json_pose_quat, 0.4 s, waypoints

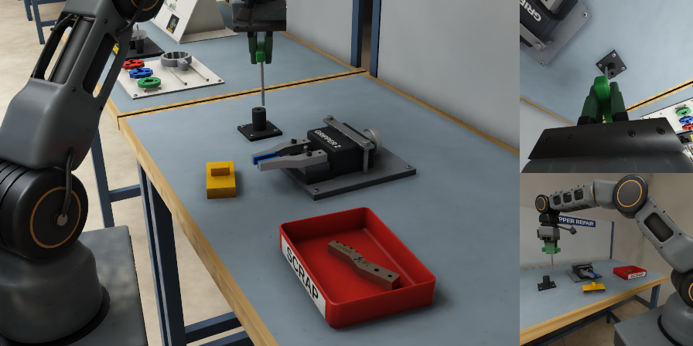R 466 370 169, 0 -1 -100, -95 31 0, 15. Base. Camera 177 -724 509, 22 86 -46, 96 -26 -3
{"arm": {"position": [0.466, 0.370, 0.169], "rotation": [0.002, 0.588, -0.809, 0.003], "gripper": 0.015}, "base": [0.000, 0.000, 0.000]}

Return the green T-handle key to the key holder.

{"arm": {"position": [0.462, 0.399, 0.161], "rotation": [-0.001, 0.757, -0.653, 0.004], "gripper": 0.000}, "base": [0.000, 0.000, -0.001]}
